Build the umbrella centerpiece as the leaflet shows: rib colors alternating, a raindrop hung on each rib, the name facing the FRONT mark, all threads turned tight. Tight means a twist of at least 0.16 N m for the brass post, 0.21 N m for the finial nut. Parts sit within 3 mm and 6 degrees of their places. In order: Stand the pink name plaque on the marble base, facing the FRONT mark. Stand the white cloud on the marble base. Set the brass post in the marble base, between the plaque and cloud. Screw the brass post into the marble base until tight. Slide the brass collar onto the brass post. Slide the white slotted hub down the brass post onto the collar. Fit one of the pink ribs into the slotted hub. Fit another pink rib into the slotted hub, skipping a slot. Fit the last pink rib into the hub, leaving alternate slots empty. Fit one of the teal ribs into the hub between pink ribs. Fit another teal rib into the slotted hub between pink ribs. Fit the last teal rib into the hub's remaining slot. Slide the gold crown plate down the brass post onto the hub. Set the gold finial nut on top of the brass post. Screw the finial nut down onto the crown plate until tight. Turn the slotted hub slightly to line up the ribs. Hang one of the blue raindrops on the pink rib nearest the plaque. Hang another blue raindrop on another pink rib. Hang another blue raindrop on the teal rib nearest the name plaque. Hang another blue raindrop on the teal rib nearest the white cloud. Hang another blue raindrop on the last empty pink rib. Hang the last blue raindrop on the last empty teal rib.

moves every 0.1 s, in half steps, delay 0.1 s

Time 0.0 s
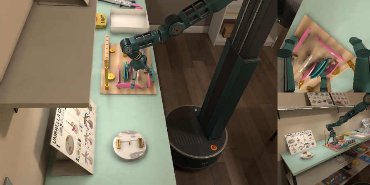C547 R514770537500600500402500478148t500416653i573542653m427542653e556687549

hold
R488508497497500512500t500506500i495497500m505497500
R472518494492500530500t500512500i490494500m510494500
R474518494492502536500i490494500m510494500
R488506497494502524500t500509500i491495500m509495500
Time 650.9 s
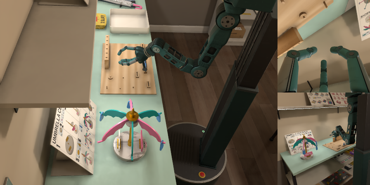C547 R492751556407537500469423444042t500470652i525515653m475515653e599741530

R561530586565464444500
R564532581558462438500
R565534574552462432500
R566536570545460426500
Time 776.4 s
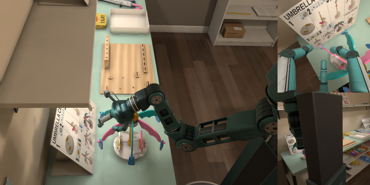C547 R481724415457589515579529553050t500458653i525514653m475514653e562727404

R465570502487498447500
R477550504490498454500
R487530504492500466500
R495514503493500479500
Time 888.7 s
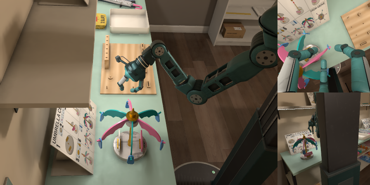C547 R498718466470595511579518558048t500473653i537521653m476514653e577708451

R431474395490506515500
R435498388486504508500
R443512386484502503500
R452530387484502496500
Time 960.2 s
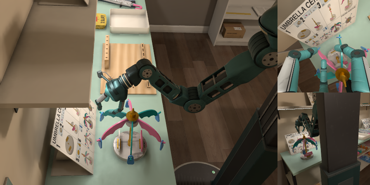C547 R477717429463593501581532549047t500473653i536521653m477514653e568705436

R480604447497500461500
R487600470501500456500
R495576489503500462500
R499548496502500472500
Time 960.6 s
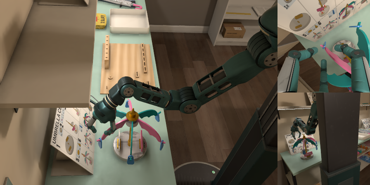C547 R473736417487599499587512547047t500473653i536521653m477514653e560698431

R501522502500500485500
R502506501
hold
hold
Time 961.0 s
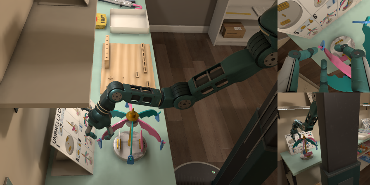C547 R473743416501600500588499547047t500473653i536521653m477514653e554692430

hold
hold
Rt500485500i488493500
hold
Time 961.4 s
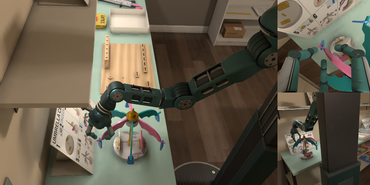C547 R473743416500600500588500547047t500473653i536521653m477514653e554692430

Ri489494500
hold
hold
hold
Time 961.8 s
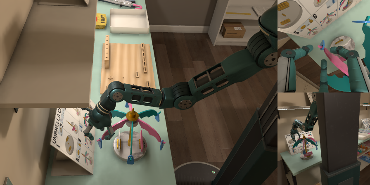C547 R473743416500600500588500547048t500458653i525514653m477514653e554692430

hold
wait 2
R500514500
R500530500501502502500
R501540502
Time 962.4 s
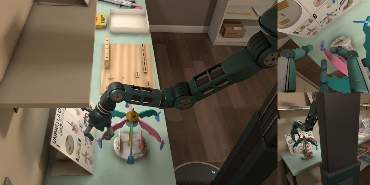C547 R473744416500600500588500547048t500458653i524514653m477514653e554692430

R500540500
R500540500
R500538500
R500530500
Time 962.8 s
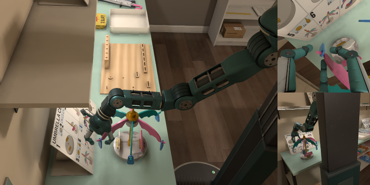C547 R474753416500600500589500547048t500458653i524514653m477514653e555693430

R500520500
R500510500
hold
hold
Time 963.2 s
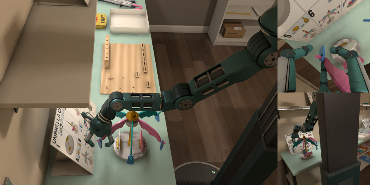C547 R473756416500600500588500547048t500458653i524514653m477514653e555693430

hold
Ri492495501m508495501
hold
Ri491495501m509495501
Ri491495499m508495499
hold
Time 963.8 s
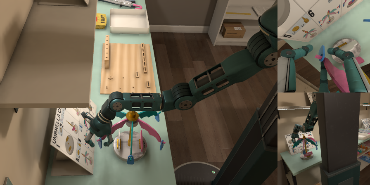C547 R473756416500600500589500547037t500458653i517510654m483510654e555693430

hold
Ri498499499m502499499
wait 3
R498500499
R495500497
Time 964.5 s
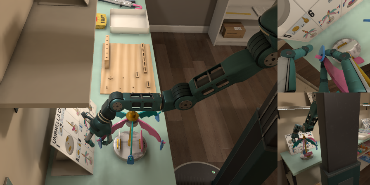C547 R473756416500600500589500547028t500458653i511506652m489506653e555693430

R493500496
R493498496
R493498496
R493496496
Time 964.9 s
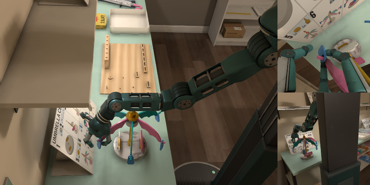C547 R472756416500600500589500547028t500458653i511506652m489506653e553691430

R493496498
hold
hold
R500500500
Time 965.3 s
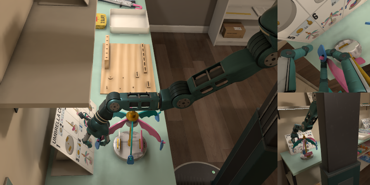C547 R471756415500600500589500547028t500458653i511506652m489506653e552690429

hold
hold
hold
R502500501
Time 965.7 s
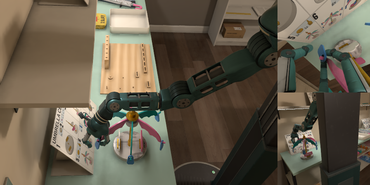C547 R471756415500600500589500547028t500458653i511506652m489506653e552690429

hold
R504502501
R502500501
R505502503
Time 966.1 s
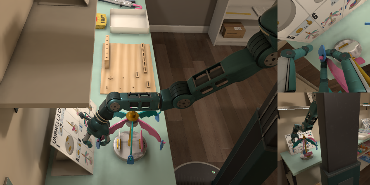C547 R471756415500600500589500547028t500458653i511506652m489506653e553690429

hold
R505502503
R502498501
hold
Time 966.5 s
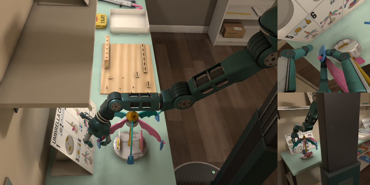C547 R472756416500600500588500547028t500458653i511506652m489506653e553691430

hold
hold
Ri508505499m492505499
hold
Ri509505500m492505500
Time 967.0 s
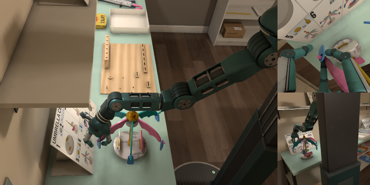C547 R472756416500600500589500547032t500458653i513508652m487508652e554692430

Ri509505501m491505501
hold
hold
hold
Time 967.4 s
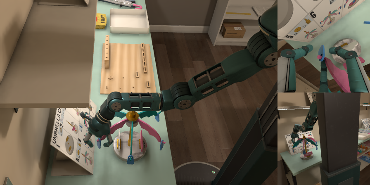C547 R472756416500600500589500547046t500458653i523513652m477513653e554692430

hold
hold
R500484500
R500466500
R500440500
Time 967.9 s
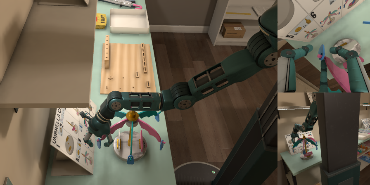C547 R472754416499600500588500547048t500458653i524514653m476514653e554692430

R500418500501500502500
R494394500501498518500
R488382502505492536500
R489378505519478551500
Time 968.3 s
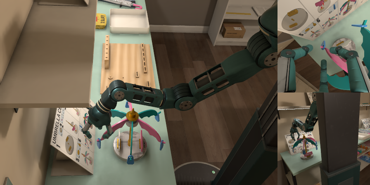C547 R471736416491600501588508547048t500458653i524514653m476514653e555693430

R491382513536466558500
R499402517552456555500
R507420523563454550500
R512440526571454542500
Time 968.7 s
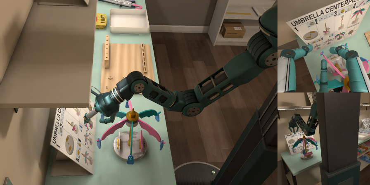C547 R469713419452586518566522572048t500458653i524514653m476514653e564701429

R517454528573456537500
R521464529578458531500
R524470532581460528500
R526474532582462524500
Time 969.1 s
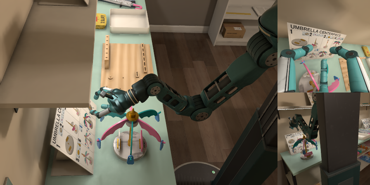C547 R472703425425555537538491592048t500458653i524514653m476514653e574708429

R529480533583462521500
R531484533584462517500
R533488534586464514500
R533490534587466512500
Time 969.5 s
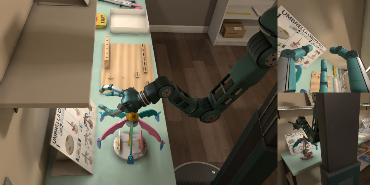C547 R478698432409520536518442580048t500458653i524514653m476514653e586714431

R535492533588466509500
R537494533589466505500
R537496535588466503500
R539498532587466499500
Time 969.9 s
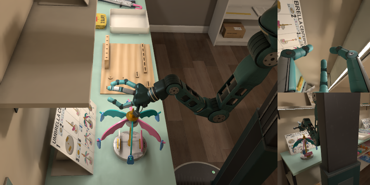C547 R485696439402498517508406534048t500458653i524514653m476514653e597718435

R539500532587466497500
R540504530588466495500
R542506529588466493500
R543508527586466489500
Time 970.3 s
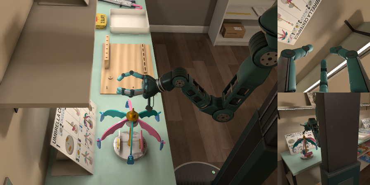C547 R493696444400498490505403475048t500458653i524514653m476514653e604719437

R543508525586466487500
R542510523587464484500
R542514521587464483500
R544516520584462481500
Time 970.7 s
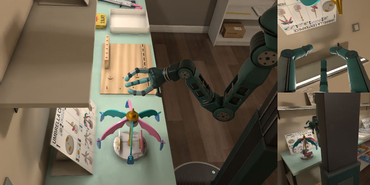C547 R502699449406519471510434425048t500458653i524514653m476514653e606719439

R545520518583460477500
R546522515581460476500
R545526512579458472500
R547532511578456468500
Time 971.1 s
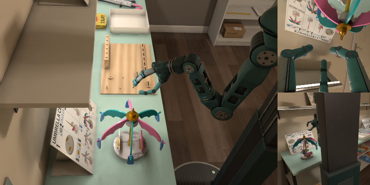C547 R512704453421552467527482406048t500458653i524514653m476514653e605719440

R548538509575454465500
R554550505570450460500
R557560502565448458500
R560576499559444451500
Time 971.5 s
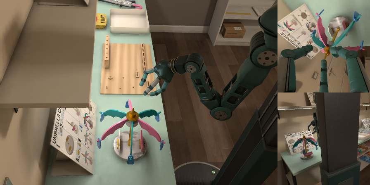C547 R523713455448583480558517420048t500458653i524514653m476514653e604719440

R559590495549446446500
R549602496536454445500
R535602500523466451500
R518580503511480466500
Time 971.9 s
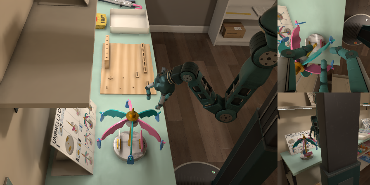C547 R535733454486599498586511451048t500458653i524514653m476514653e608719437

R507554504504492478500
R502526501
hold
hold
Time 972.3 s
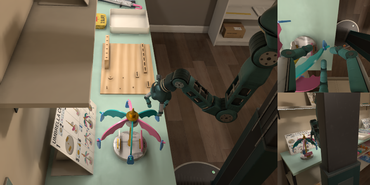C547 R537743455500600500590500457048t500458653i524514653m476514653e608720437

R500498500
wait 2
Rt500515500i511507500
hold
Ri511507500
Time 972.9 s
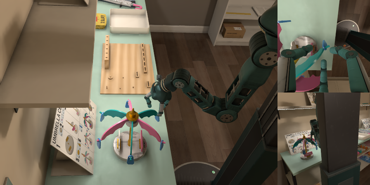C547 R537742455500600500590500456048t500460653i525515653m476514653e609720437

hold
hold
hold
hold
hold
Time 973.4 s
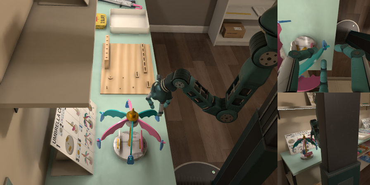C547 R537742455500600500590500456048t500473653i536521653m476514653e609720437

hold
R498508499500498500500
R496516499
R498522499499498498500
R500522500
R500528500
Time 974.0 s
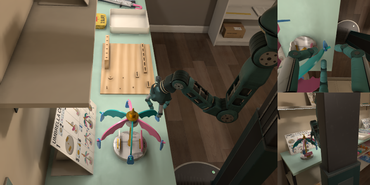C547 R537745455500600500590500457048t500473653i536521653m476514653e609720437

R500534500
R500538500
R500538500
R500532500
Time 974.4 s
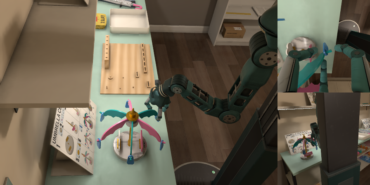C547 R537752455501600500591499458048t500473653i537521653m476514653e612720436

R500522500
hold
hold
R500500500
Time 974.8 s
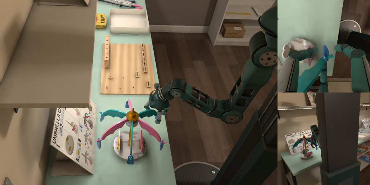C547 R537756455501600500591499458048t500473653i537521653m476514653e614720436

hold
Rt500510500m508495500
Rt500513500m508495501
Rt500514500m508495501
Rm509495500
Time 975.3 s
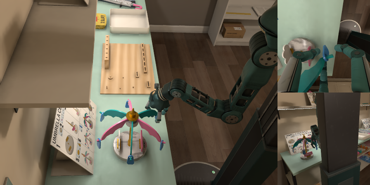C547 R537756455500600500591500457037t500482653i537521653m482510653e614720436

Rm507496499
hold
hold
hold
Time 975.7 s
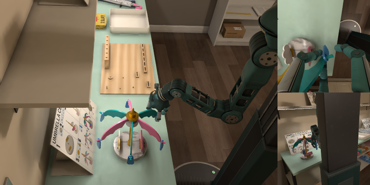C547 R537756455500600500591500458027t500488653i537521653m489506653e614720436

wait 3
R501500502
R503500503
R506500505
R507498504
R507498504
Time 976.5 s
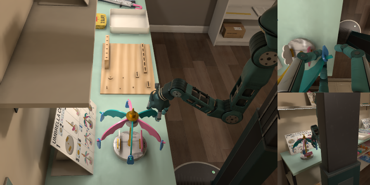C547 R537757455501600500591500457027t500488653i537521653m490506653e614720436

R506498505
R506498505
R506496505
R505496503
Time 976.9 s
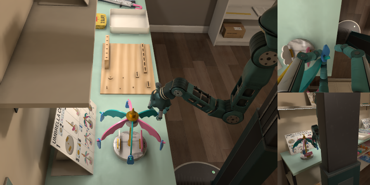C547 R539756456500600500591500458027t500488653i537521653m490506653e615720436

hold
R502500501
hold
hold
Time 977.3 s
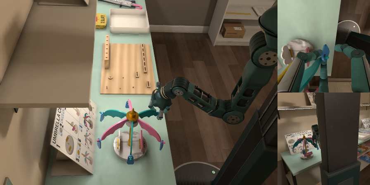C547 R539756457500600500591500458027t500488653i537521653m490506653e616720436

R498500499
hold
R498500499
R498500499
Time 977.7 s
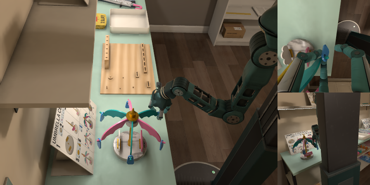C547 R539756457500600500591500458027t500488653i537521653m490506653e616720436

R497500497
R497502497
R497502497
R495500497
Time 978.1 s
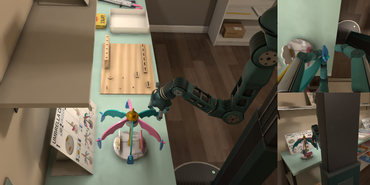C547 R539756456501600500591500457027t500488653i537521653m490506653e615720436

hold
hold
hold
Rt500488499m492505499
hold
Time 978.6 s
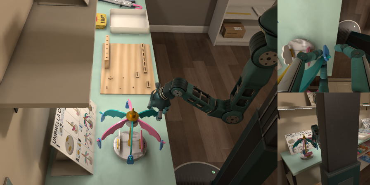C547 R538756456501600500591500457027t500488653i537521653m490506653e615720436

Rt500486500
Rm491505501
hold
Rt500499500
